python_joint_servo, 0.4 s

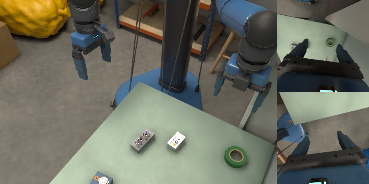R joints -27 29 79 2 -99 119, 566 46 180, 11 10 -99, 99 -3 10, 94. L joints 31 17 98 0 -115 -31, 460 442 181, 0 0 -100, 0 100 0, 94. Torso joints 817. Camera 976 480 744, -53 -37 -76, -55 84 -2
right.servo_j([-0.476, 0.499, 1.379, 0.043, -1.735, 2.085])
right.gripper.move(0.094)
left.servo_j([0.537, 0.289, 1.715, 0.000, -2.004, -0.538])
left.gripper.move(0.094)
torso.move(0.817)

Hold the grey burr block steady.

right.servo_j([-0.458, 0.523, 1.322, 0.201, -1.635, 2.058])
left.servo_j([0.492, 0.268, 1.750, 0.150, -1.914, -0.662])
left.gripper.move(0.054)
